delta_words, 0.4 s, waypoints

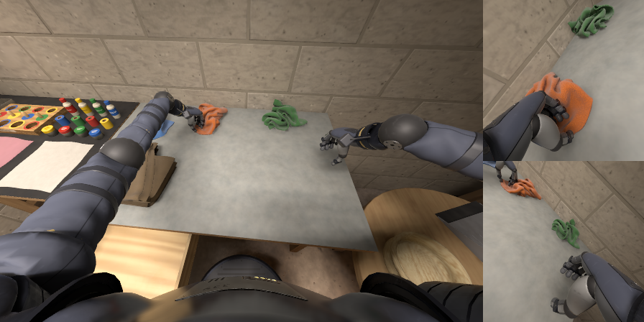R 301 426 354, 0 100 0, -17 0 98, 50, tips 15 14 124, 21 79 125, 4 79 126, -12 80 122, -27 82 109. L -220 547 633, 0 100 1, -62 1 -78, 23, tips 15 -26 125, 21 -63 126, 4 -66 125, -12 -66 122, -28 -67 109. Base. Head 0 53. Camera 1364, 0 79 61, 100 0 0

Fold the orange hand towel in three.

R left 1 down 1 away 2 cw 1 open 1t500500500i500500500r500500500l500500500 L left 1 down 4 tipaway 0 close 18t500491500i500512499m500508500r500508500l500508500 B500500501 E500500
